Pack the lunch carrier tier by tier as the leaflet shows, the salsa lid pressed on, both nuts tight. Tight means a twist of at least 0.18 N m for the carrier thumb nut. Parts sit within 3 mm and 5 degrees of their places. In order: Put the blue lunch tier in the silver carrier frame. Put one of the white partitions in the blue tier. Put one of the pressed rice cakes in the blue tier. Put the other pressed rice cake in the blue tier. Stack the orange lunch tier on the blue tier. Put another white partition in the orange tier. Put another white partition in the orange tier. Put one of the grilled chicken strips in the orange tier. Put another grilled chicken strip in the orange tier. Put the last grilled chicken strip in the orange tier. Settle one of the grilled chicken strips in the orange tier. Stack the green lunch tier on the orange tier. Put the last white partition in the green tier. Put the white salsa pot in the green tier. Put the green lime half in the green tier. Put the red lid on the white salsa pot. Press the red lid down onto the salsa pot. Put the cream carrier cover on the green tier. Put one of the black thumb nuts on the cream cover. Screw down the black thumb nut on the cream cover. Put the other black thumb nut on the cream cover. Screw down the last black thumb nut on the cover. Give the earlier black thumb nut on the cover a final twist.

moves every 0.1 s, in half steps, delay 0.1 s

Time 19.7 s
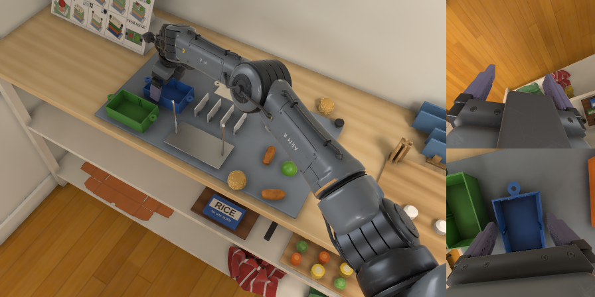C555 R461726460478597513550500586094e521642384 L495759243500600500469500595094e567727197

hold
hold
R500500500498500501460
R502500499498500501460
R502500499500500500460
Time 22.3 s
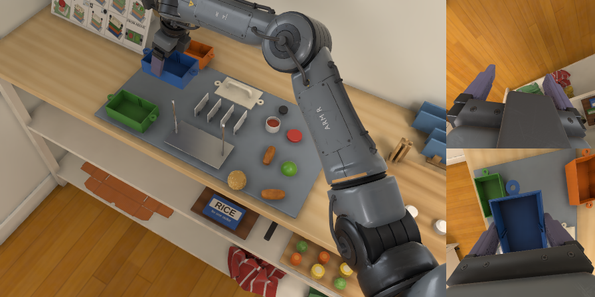C555 R467691449477596513550500586081e534615382 L495759243500600500469500595094e567727197

R547482418
R553478404
R554480399
R550490408
R539510427
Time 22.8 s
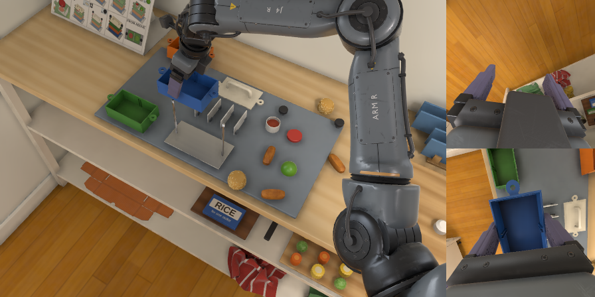C555 R481686424477596513550500586081e560602381 L495759243500600500469500595094e567727197

R523540454
R509556477500500500500
R503552491
R501536497
R500518500
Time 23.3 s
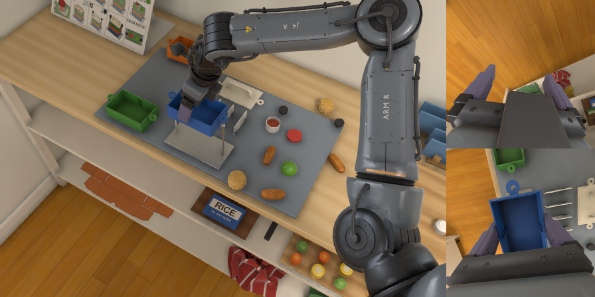C555 R485697415477597513550500586081e568604382 L495759243500600500469500595094e567727197

hold
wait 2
R500502500
R500508500
R499510498
R500508500
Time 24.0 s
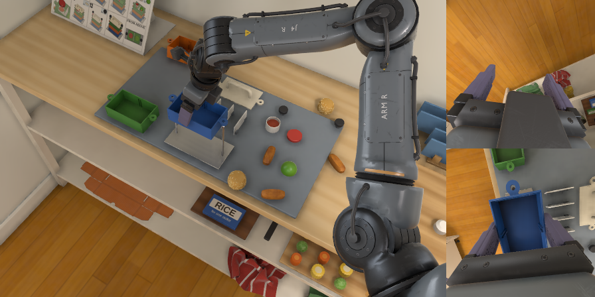C555 R485699415478597513550500586081e568605383 L495759243500600500469500595094e567727197

R501508502
R500508500
R500506500
hold
R500500500
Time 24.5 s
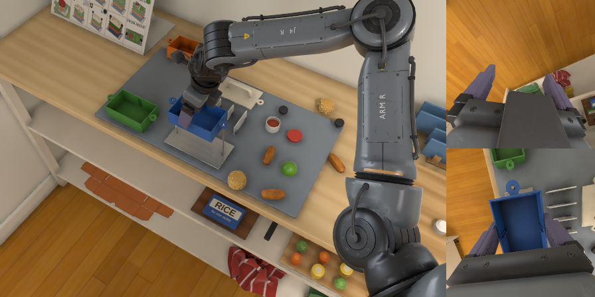C555 R485701415478597513550500586081e567606383 L495759243500600500469500595094e567727197

hold
hold
R500520500
R500544500
R499558498
R500564500
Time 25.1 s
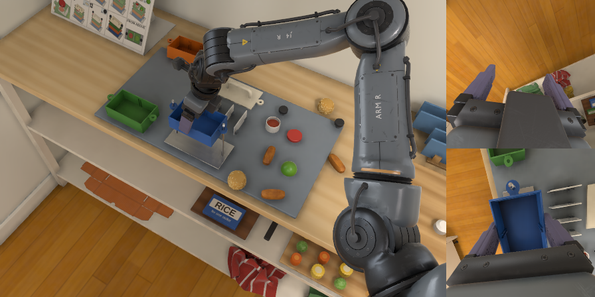C555 R485708415478597513550500586081e566608384 L495759243500600500469500595094e567727197

R500568500
R500564500
R501552502
R501536502
R500518500
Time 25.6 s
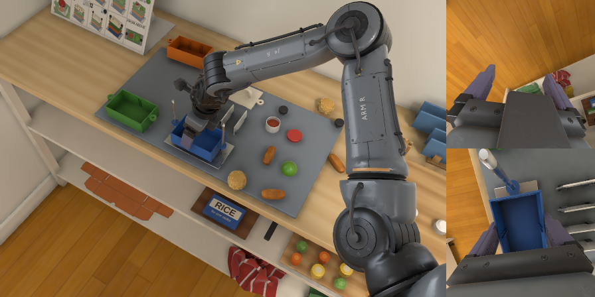C555 R485725415478597513550500586081e561615388 L495759243500600500469500595094e567727197

hold
hold
R500500500500500500513
hold
hold
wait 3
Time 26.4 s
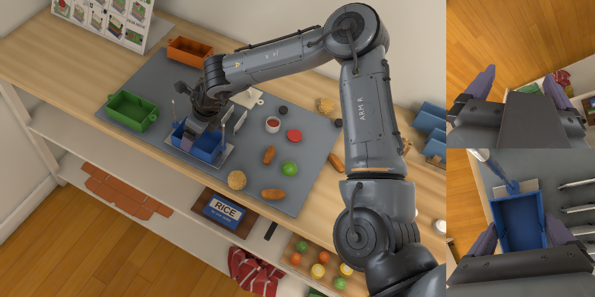C555 R485726415478597513550500586093e561616389 L495759243500600500469500595094e567727197

R500496500
R500482500
R501464502
R502446503500496500500
R502438506499490498500
